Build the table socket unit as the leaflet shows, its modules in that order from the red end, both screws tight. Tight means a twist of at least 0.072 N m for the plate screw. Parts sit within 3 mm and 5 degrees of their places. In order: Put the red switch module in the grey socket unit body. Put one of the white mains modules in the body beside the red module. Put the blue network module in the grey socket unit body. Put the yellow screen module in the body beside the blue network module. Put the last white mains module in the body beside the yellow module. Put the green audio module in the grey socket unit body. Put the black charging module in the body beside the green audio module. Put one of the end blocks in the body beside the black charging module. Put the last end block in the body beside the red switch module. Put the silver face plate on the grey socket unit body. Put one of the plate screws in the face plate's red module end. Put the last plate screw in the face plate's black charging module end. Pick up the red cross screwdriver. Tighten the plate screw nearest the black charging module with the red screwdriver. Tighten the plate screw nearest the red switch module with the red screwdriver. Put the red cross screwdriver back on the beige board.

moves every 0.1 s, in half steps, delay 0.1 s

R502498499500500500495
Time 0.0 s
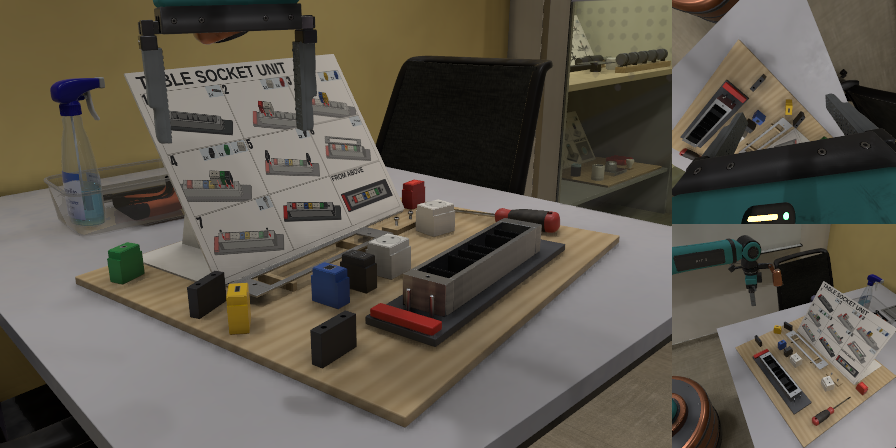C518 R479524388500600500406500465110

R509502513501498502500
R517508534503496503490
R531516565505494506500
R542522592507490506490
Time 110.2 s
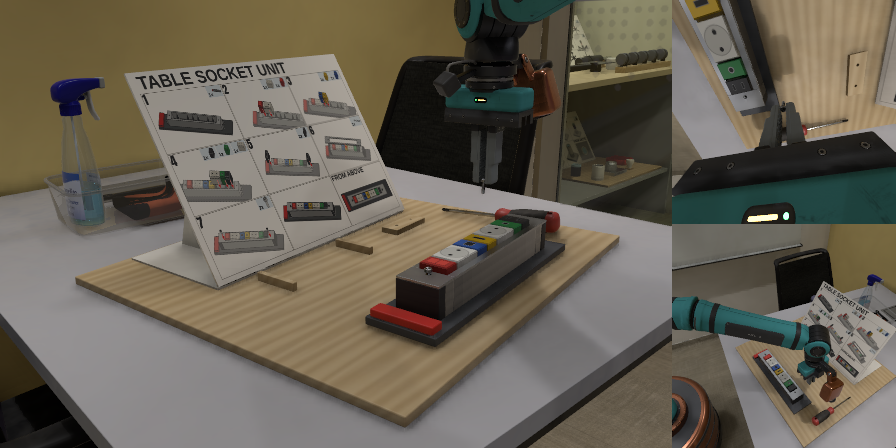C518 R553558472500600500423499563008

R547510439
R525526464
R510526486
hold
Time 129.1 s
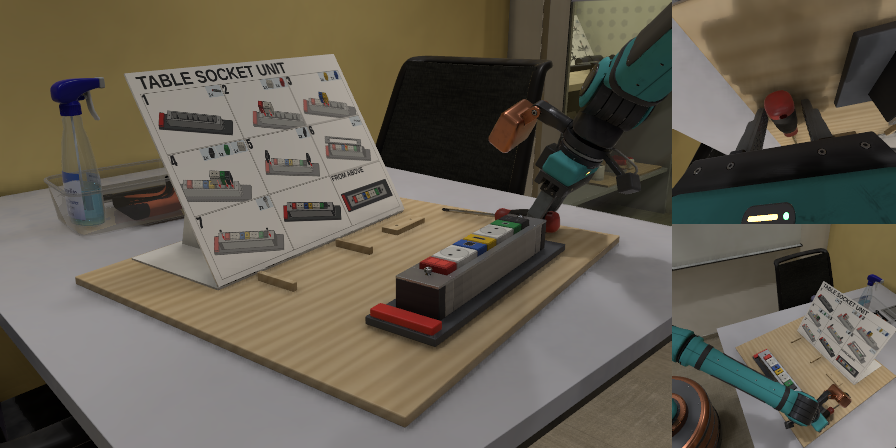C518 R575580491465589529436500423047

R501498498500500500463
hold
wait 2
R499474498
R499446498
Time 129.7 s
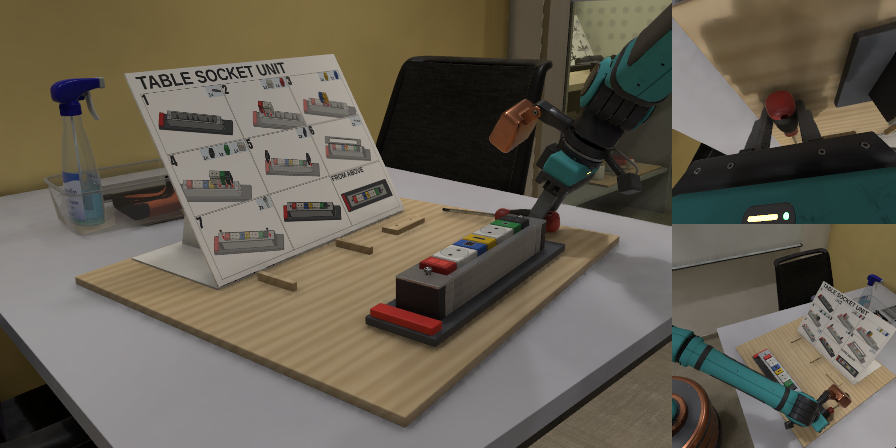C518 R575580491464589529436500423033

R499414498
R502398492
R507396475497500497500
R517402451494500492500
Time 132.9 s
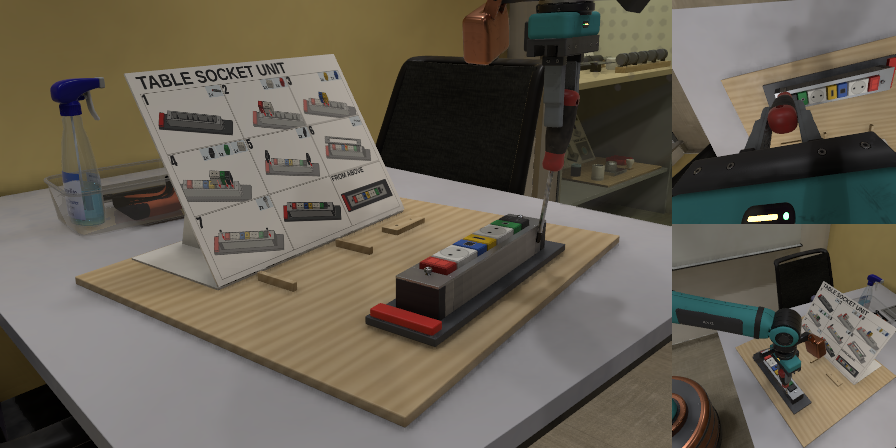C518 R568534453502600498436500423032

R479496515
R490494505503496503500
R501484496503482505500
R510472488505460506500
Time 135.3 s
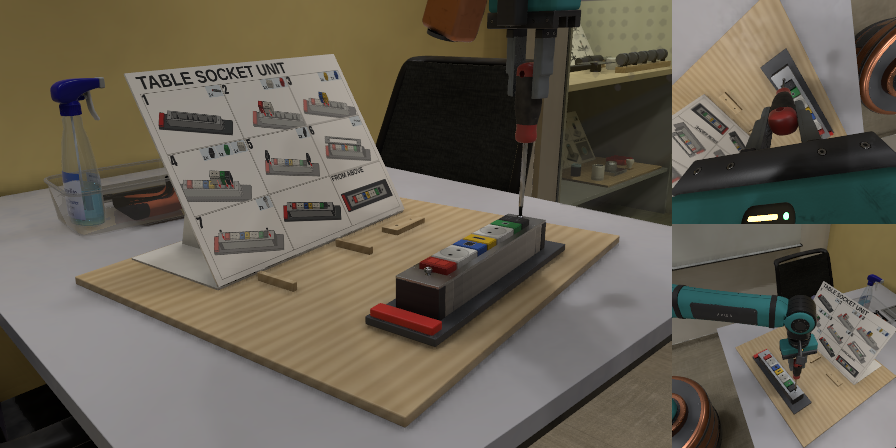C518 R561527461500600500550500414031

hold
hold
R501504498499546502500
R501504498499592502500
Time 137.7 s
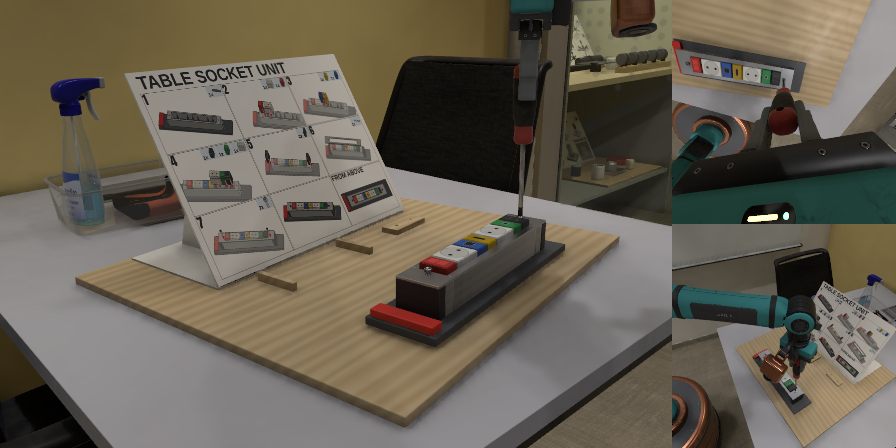C518 R561527461500600500529500596031

R501502498499630502500
R501502498499594502500
hold
R500502500500514500500
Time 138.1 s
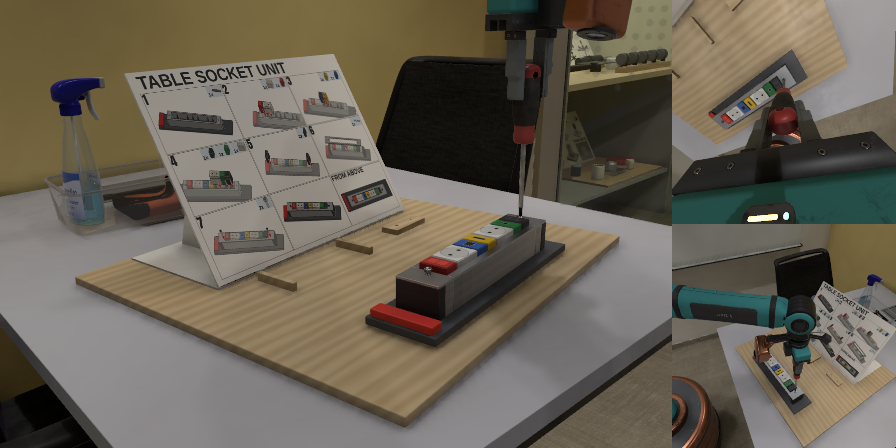C518 R561527461500600500589500546031

hold
hold
R501492498499492502500
R501486498499478502500
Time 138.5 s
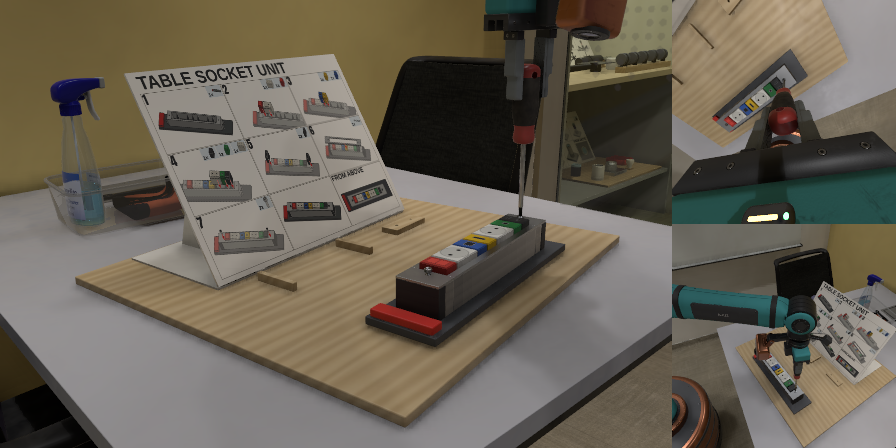C518 R561527461500600500590500544031

R501484498500442500500
R499488498502404501500
R499494498502378501500
R499496498500370500500
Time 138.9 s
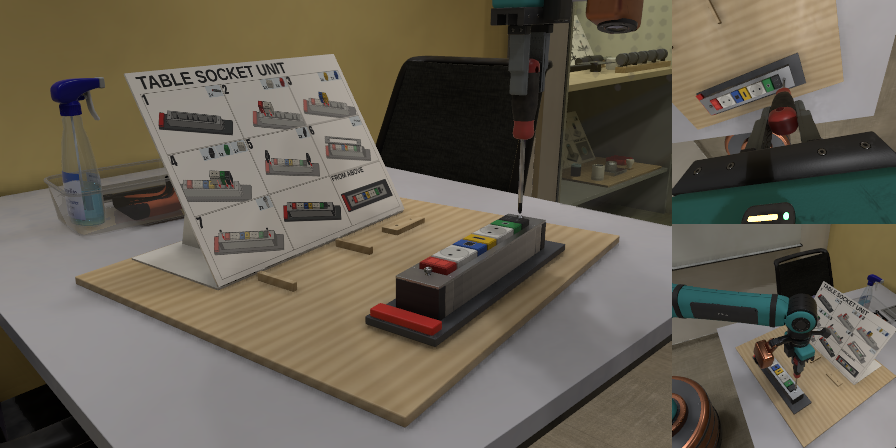C518 R561526461500600500565500576031

R501496496501370498500
R501496498502370499500
R499496498502370501500
R499496498502368501500
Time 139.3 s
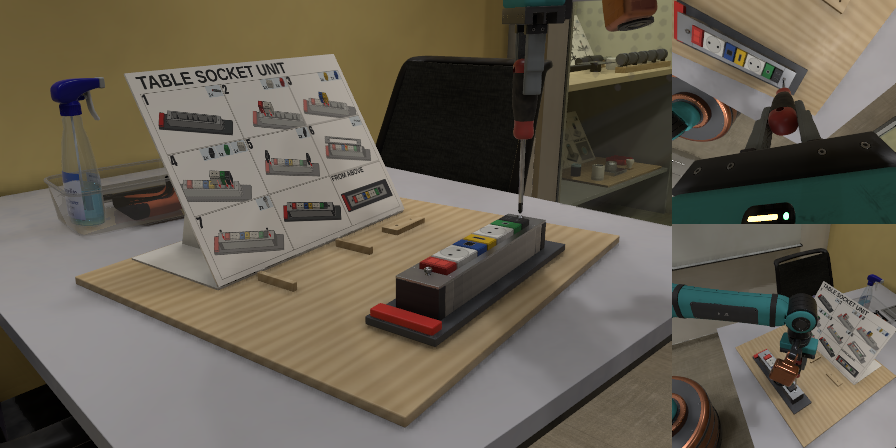C518 R561525461500600500490500600031

R499498498500368500500
R501498496500368500500
R501496496502370501500
R501496496502370501500
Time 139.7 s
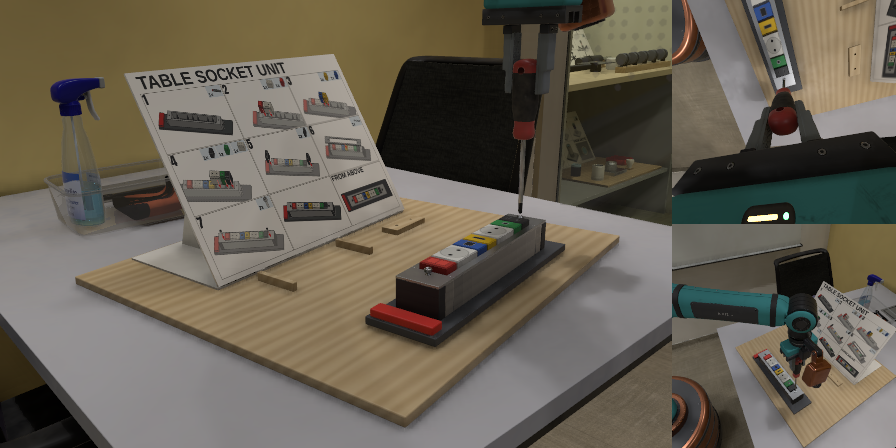C518 R561526461500600499421501561031

R501496498502368501500
R501498498500368500500
R501498498500368500500
R501496496500370500500
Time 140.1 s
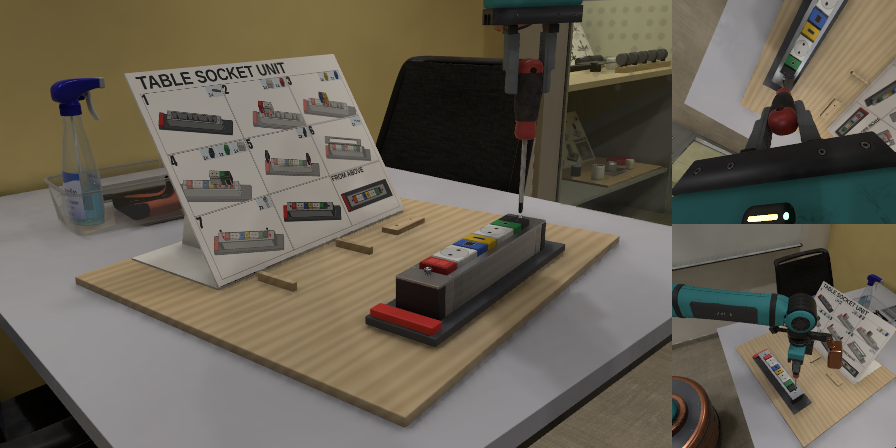C518 R561526461500600500401500484031

R501496496500370500500
R501496498499368502500
R501498498499368502500
R501498498500368500500
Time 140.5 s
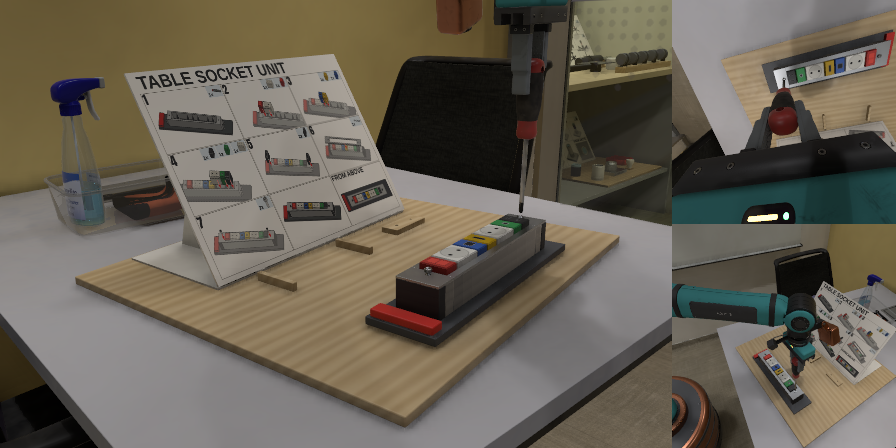C518 R561525461500600500444500417031

R501496498500370500500
R499496498500368500500
R500498500500374500500
R501506498500410500500
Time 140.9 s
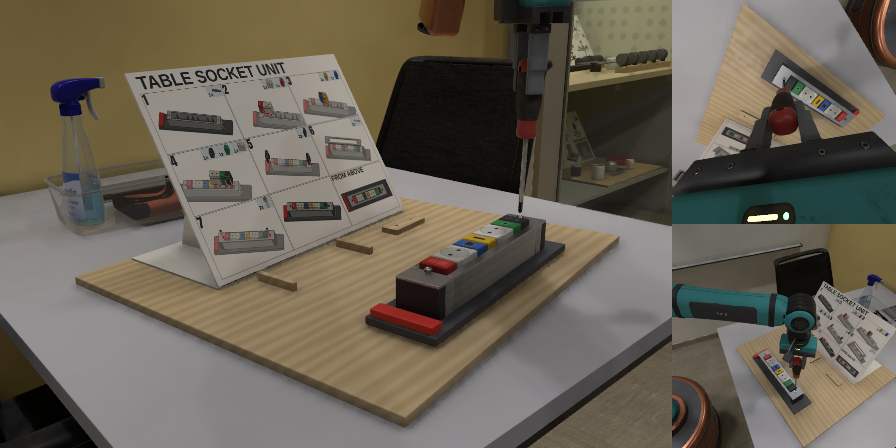C518 R561525461500600500522500402031

R501512498500458500500
R499512498498528499500
R499506498498584499500
R499502498500620500500
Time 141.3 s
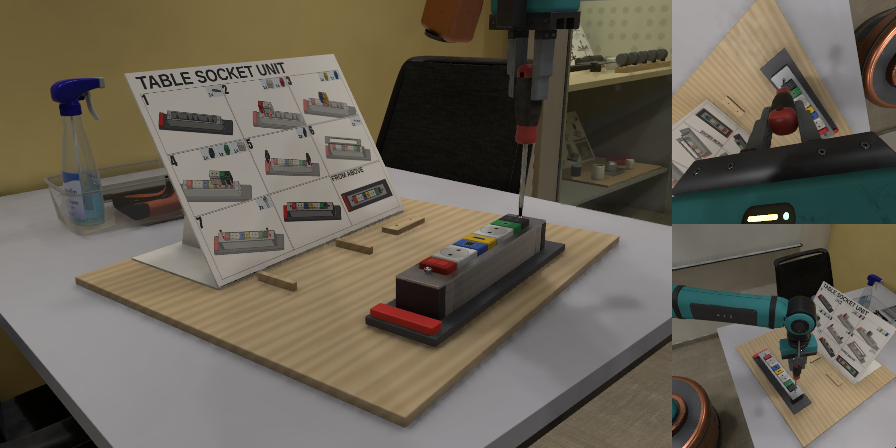C518 R561527461500600500538500408031

R499502498500632500500
R499502498500634500500
R499502498500636500500
R501502498500636500500
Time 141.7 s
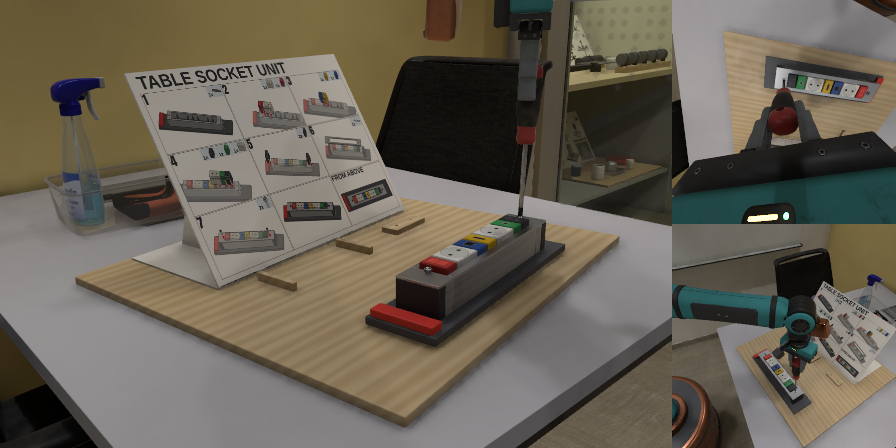C518 R561527461500600500470500405031

R501502498500636500500
R499502498500634500500
R499502498500634500500
R499502498500636500500
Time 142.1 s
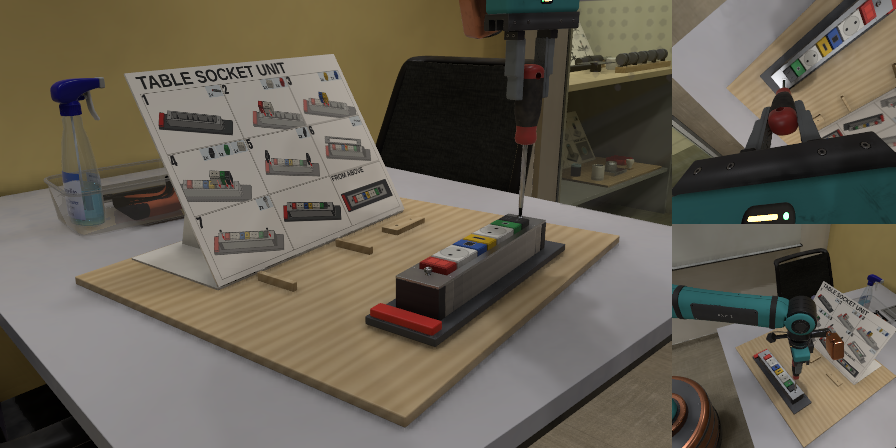C518 R561527461500600500406500467031

R499502498500636500500
R499502498500636500500
R499502498500634500500
R499502498500634500500
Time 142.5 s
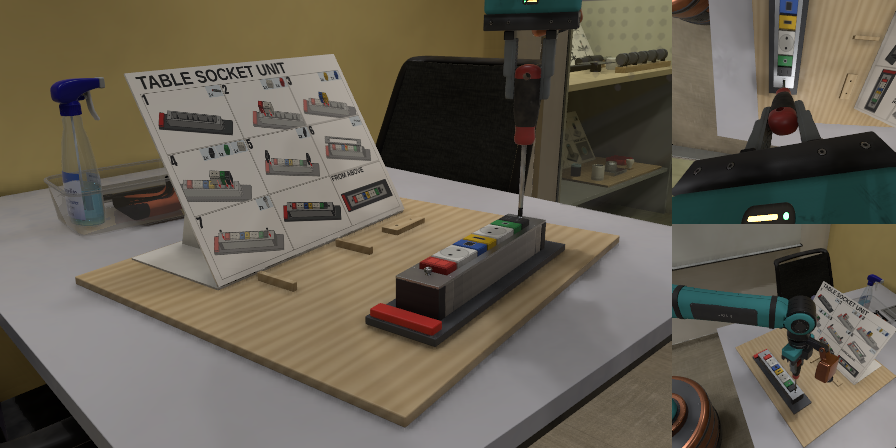C518 R561527461500600500412500547031

R498502499500634500500
R498502499498636499500
R500502500500636500500
R500502500499636502500
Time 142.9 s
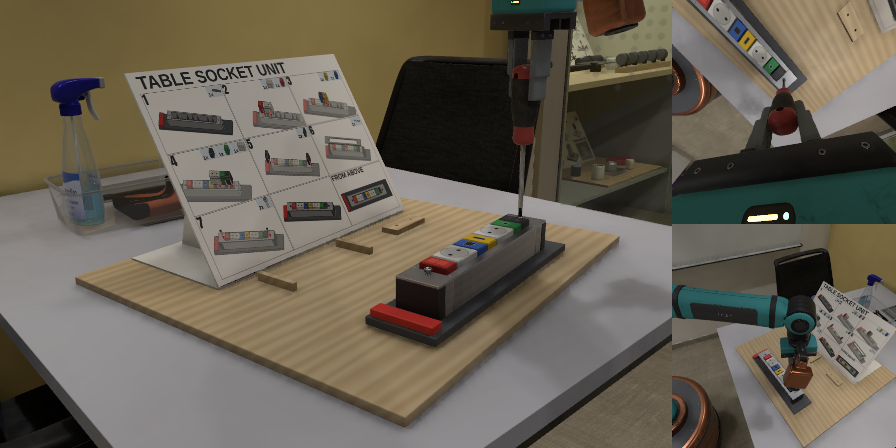C518 R561527461500600500475500597031

R501502498500636500500
R500502500500636500500
R501502498500634500500
R501502498500632500500
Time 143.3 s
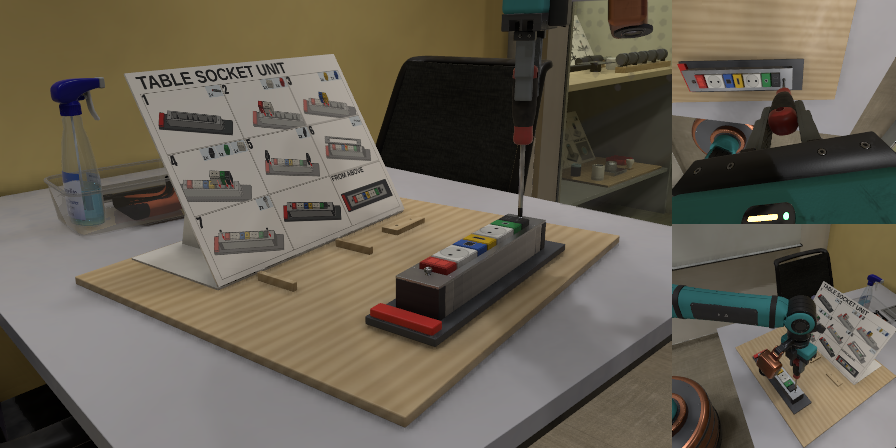C518 R561527461500600500555500584031

R501502498499598502500
R501502498500554500500
hold
hold
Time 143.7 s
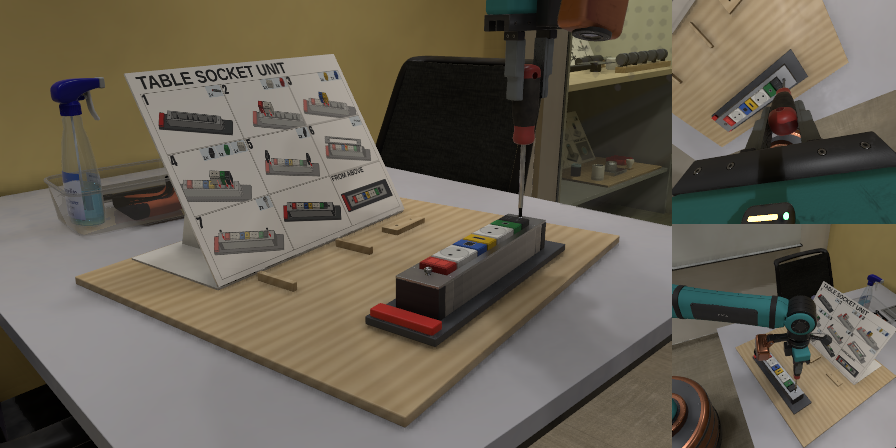C518 R561527461500600500590500544031

hold
R501492498500492500500
R501486498500478500500
R501484498500442500500
R499488498500406500500
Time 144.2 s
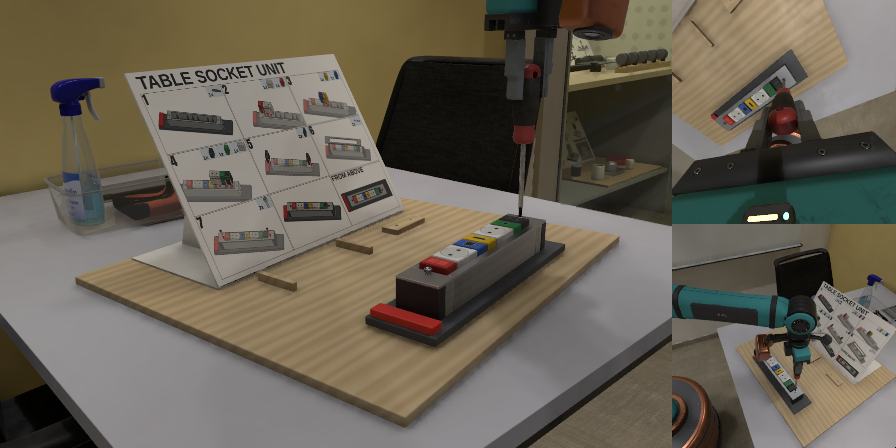C518 R561527461500600500588500548031

R499494498500380500500
R499496498500370500500
R499496498500368500500
R501496498502368501500
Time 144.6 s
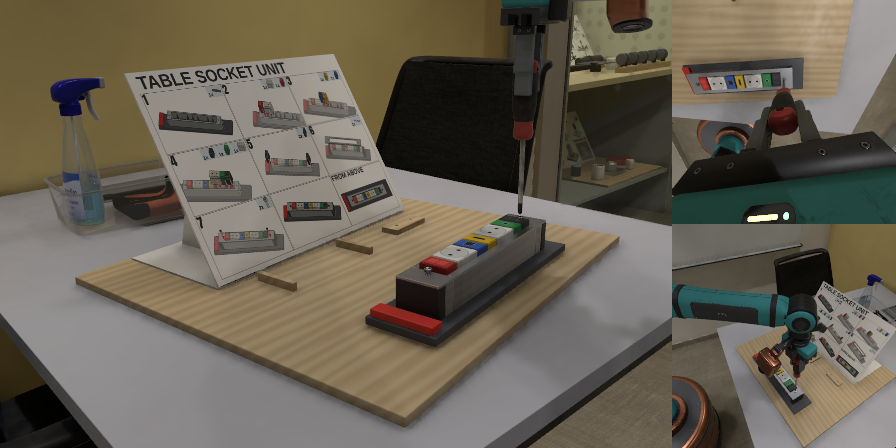C518 R561526461500600500540501592031

R501498498502370501500
R501496498502370501500
R499496496502370499500
R499496498502368501500
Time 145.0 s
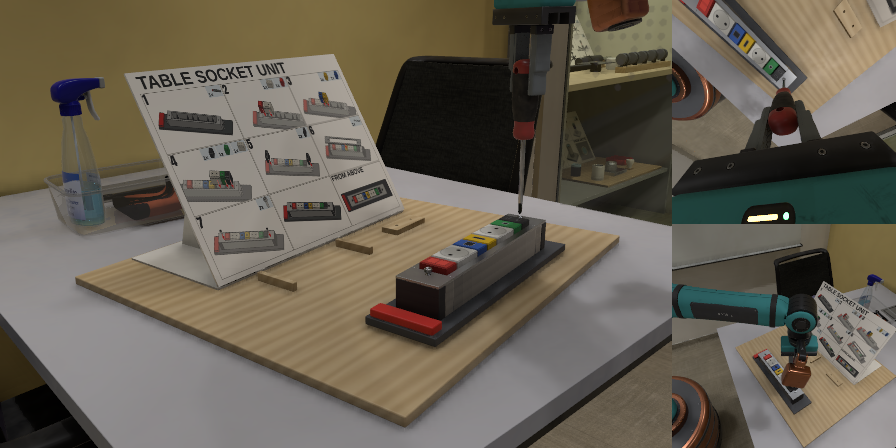C518 R561526461500600500461500592031

R499498496500368500500
R501498498500368500500
R501498498500368500500
R501496498502368501500
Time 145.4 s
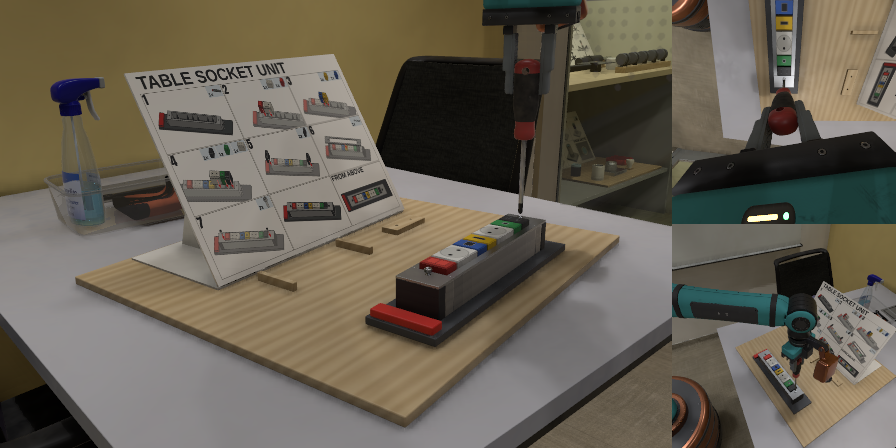C518 R561526461500600500406500534031

R501496496500370500500
R501496496500370500500
R501496498500370500500
R501498498499368502500
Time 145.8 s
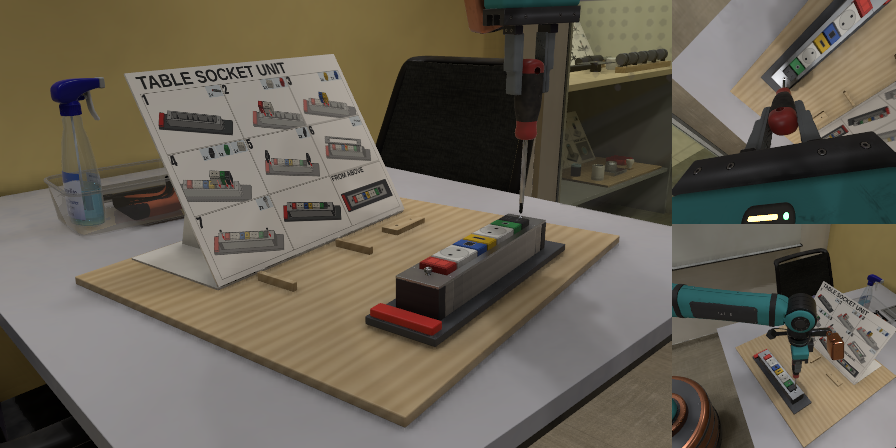C518 R561526461501600500410501455031

R501498498499368502500
R501498498500368500500
R501496498500368500500
R501496498500368500500
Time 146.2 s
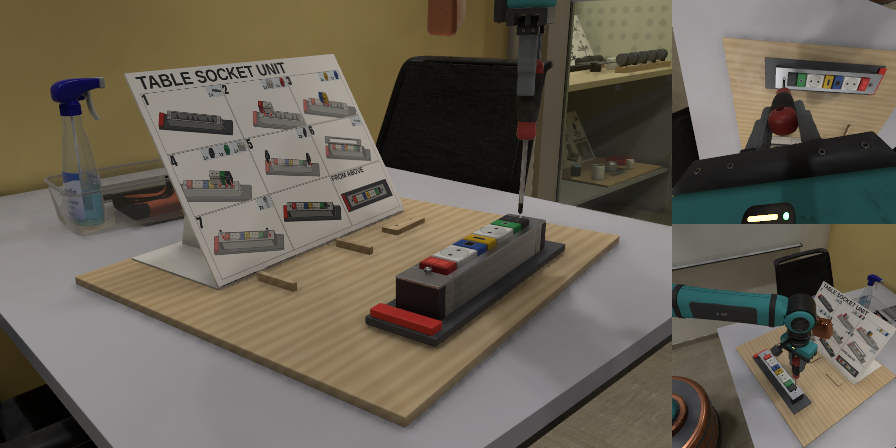C518 R561526461500600500471500404031

R501498498498374499500
R501506498498410499500
R499512498500458500500
R499512498500528500500
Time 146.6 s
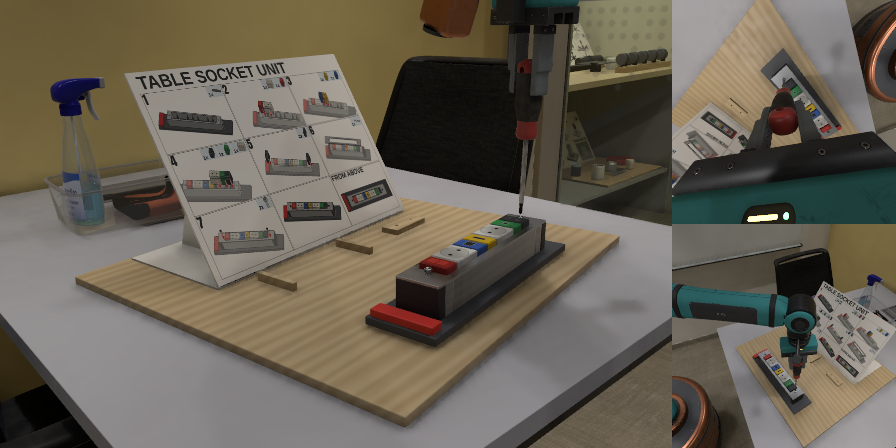C518 R561526461500600500545500411031

R499504498500584500500
R501502498500620500500
R501502498500632500500
R501502498500636500500
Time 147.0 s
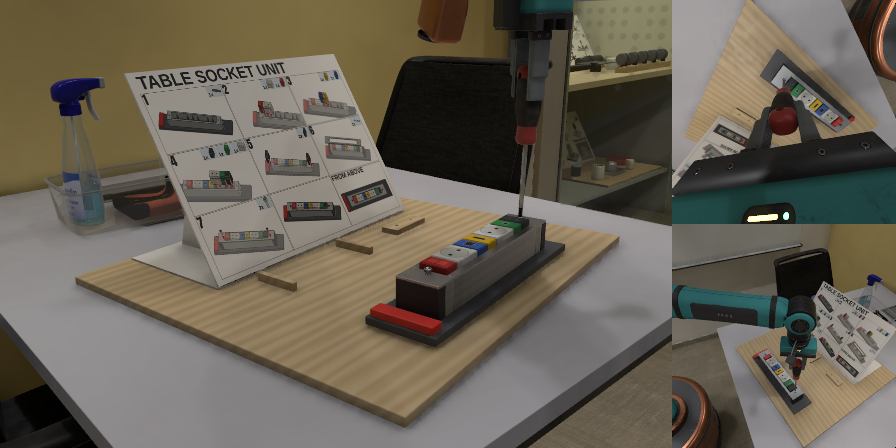C518 R561527461500600500511500401031

R499502498500636500500
R499502498500636500500
R499502498500634500500
R499502498500634500500
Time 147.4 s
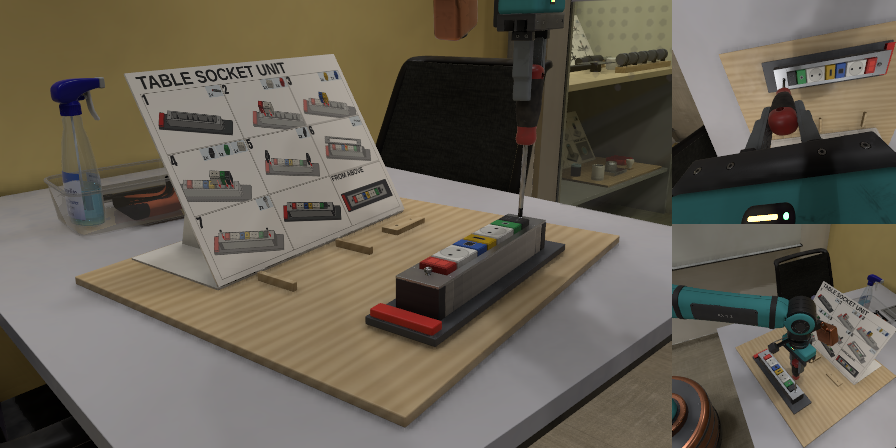C518 R561527461500600500442500419031

R499502498500634500500
R499502498500636500500
R499502498500636500500
R498502499500636500500
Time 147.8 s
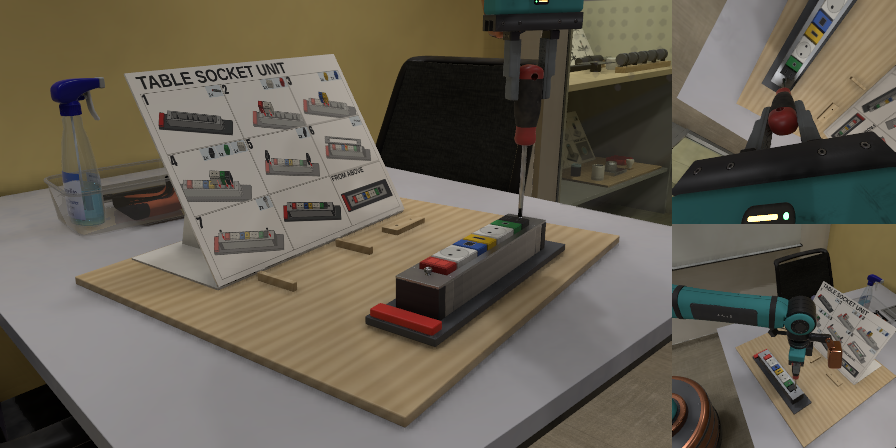C518 R561527461500600500400500498031

R498502499500634500500
R498502499500634500500
R499502498500634500500
R501502498500636500500
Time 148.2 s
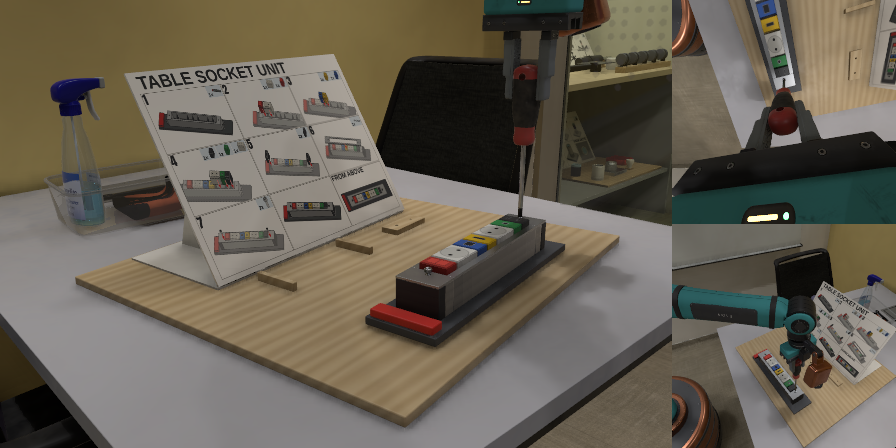C518 R561527461500600500430500572031

R500502500500636500500
R500502500500636500500
R500502500500634500500
R501502498500634500500
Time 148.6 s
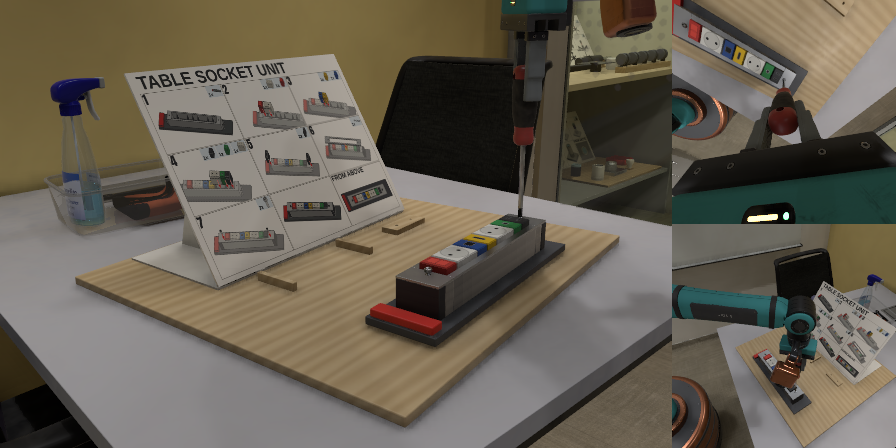C518 R561527461500600500506500600031

R501502498499636502500
R501502498499632502500
R500502500499598502500
R500502500500554500500
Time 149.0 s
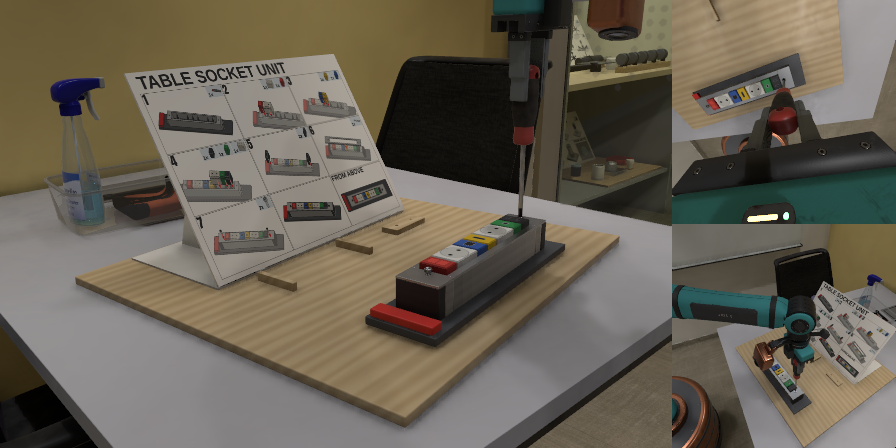C518 R561527461500600500578500563031

hold
hold
hold
R501492498500492500500
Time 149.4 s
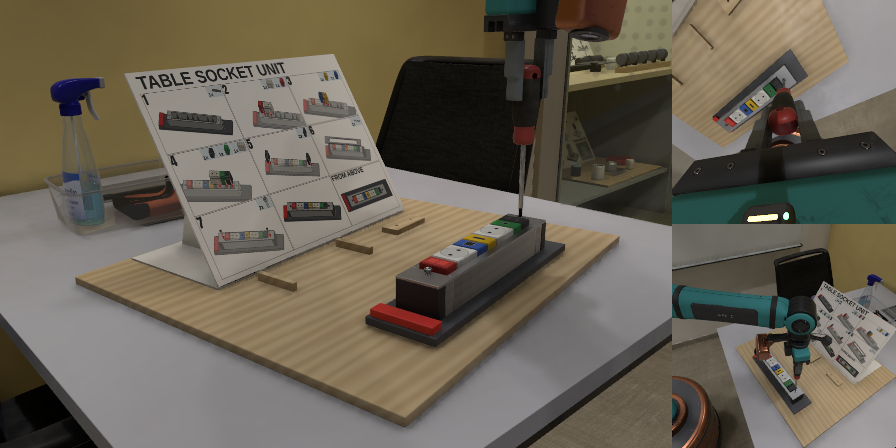C518 R561527461500600500590500544031

R501486498500478500500
R499484498500442500500
R499488496500404500500
R499494498500378500500
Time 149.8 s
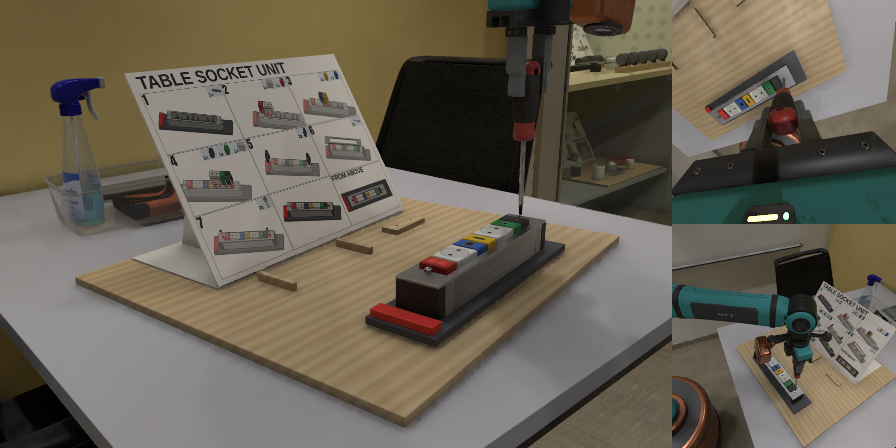C518 R561526461500600500579500562031

R501496498500370500500
R501496498502370501500
R499496498502370501500
R499496496502370501500
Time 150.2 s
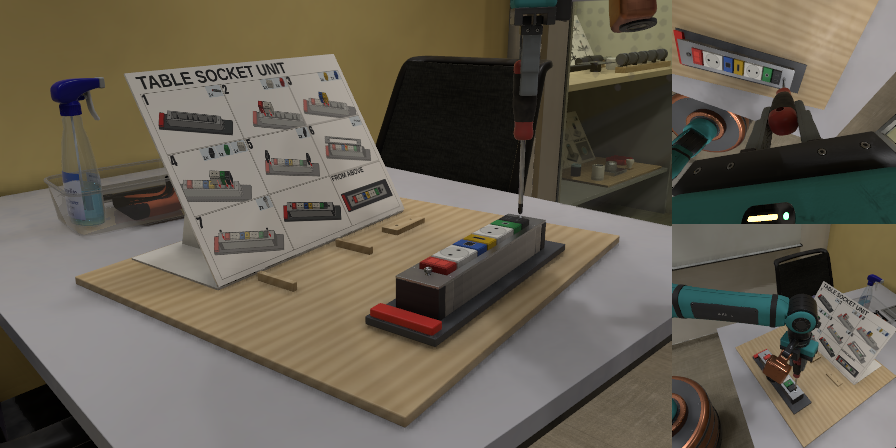C518 R561526461500600500511500599031

R499498498501368498500
R501498498500368500500
R501498498500368500500
R501496496502370501500
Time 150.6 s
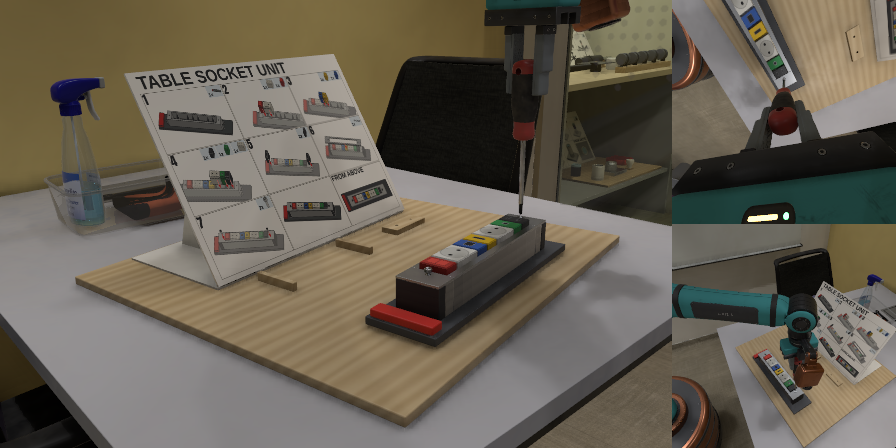C518 R561526461500600499435501576031

R499496496502370501500
R499496496502368501500
R501498498500368500500
R501498498500368500500
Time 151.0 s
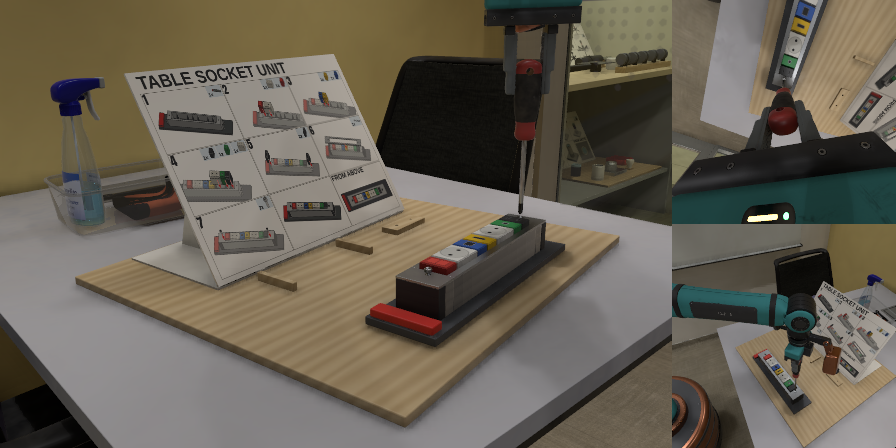C518 R561526461500600500400500505031

R501496498500370500500
R501496498499370502500
R501496498499368502500
R501498498500368500500
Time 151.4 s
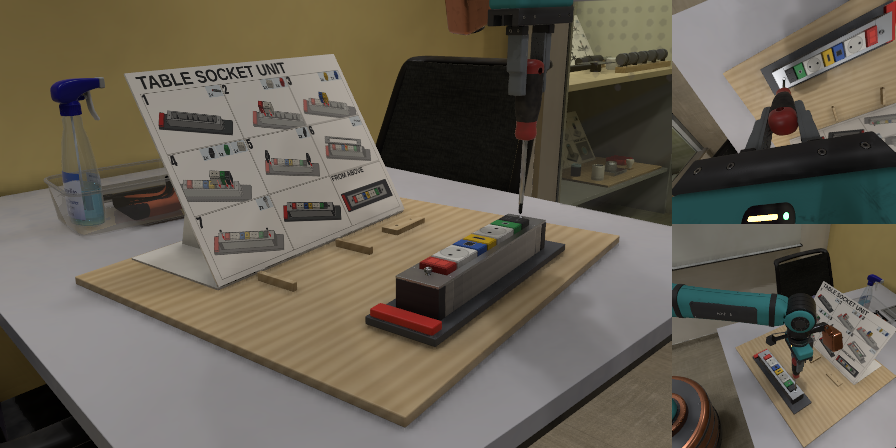C518 R561526461500600500421501438031

R501498498500368500500
R501496498500370500500
R501496498498368499500
R501498498498374499500
